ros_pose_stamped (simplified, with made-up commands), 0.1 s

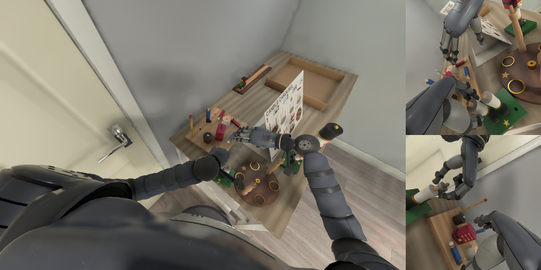R 486 -80 159, 38 33 -86, -9 94 32, 96, tips 15 -12 123, 21 106 124, 4 106 125, -13 107 122, -28 104 102. L 356 13 123, 2 1 -100, -97 25 -2, 27, tips 15 -26 124, 24 -68 126, 7 -67 125, -10 -42 60, -22 -40 54. Base. Head 17 56. Camera 118 21 696, 53 16 -83, 29 -96 0
right_pose: {position: {x: 0.4860, y: -0.0801, z: 0.1593}, orientation: {x: -0.013, y: 0.965, z: 0.169, w: 0.199}}
right_gripper: {position: 0.0960}
right_thumb: {thumb_x: 0.0149, thumb_y: -0.0120, thumb_z: 0.1231}
right_index: {index_x: 0.0211, index_y: 0.1057, index_z: 0.1242}
right_middle: {middle_x: 0.0039, middle_y: 0.1063, middle_z: 0.1253}
right_ring: {ring_x: -0.0125, ring_y: 0.1067, ring_z: 0.1216}
right_little: {little_x: -0.0281, little_y: 0.1044, little_z: 0.1022}
left_pose: {position: {x: 0.3559, y: 0.0128, z: 0.1232}, orientation: {x: -0.611, y: 0.792, z: -0.003, w: 0.012}}
left_gripper: {position: 0.0270}
left_thumb: {thumb_x: 0.0152, thumb_y: -0.0257, thumb_z: 0.1244}
left_index: {index_x: 0.0242, index_y: -0.0681, index_z: 0.1258}
left_middle: {middle_x: 0.0066, middle_y: -0.0674, middle_z: 0.1253}
left_ring: {ring_x: -0.0100, ring_y: -0.0417, ring_z: 0.0595}
left_little: {little_x: -0.0216, little_y: -0.0402, little_z: 0.0538}
base: {forward: 0.0000, left: 0.0000, turn_left: 0.000}
head: {pan: 0.299, tilt: 0.978}

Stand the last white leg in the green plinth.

right_pose: {position: {x: 0.4860, y: -0.0801, z: 0.1591}, orientation: {x: -0.013, y: 0.965, z: 0.169, w: 0.198}}
left_pose: {position: {x: 0.3554, y: 0.0122, z: 0.1410}, orientation: {x: -0.606, y: 0.796, z: -0.001, w: 0.005}}
left_gripper: {position: 0.0269}
left_thumb: {thumb_x: 0.0153, thumb_y: -0.0264, thumb_z: 0.1243}
left_index: {index_x: 0.0237, index_y: -0.0682, index_z: 0.1258}
left_middle: {middle_x: 0.0064, middle_y: -0.0666, middle_z: 0.1252}
left_ring: {ring_x: -0.0100, ring_y: -0.0394, ring_z: 0.0632}
left_little: {little_x: -0.0207, little_y: -0.0385, little_z: 0.0570}
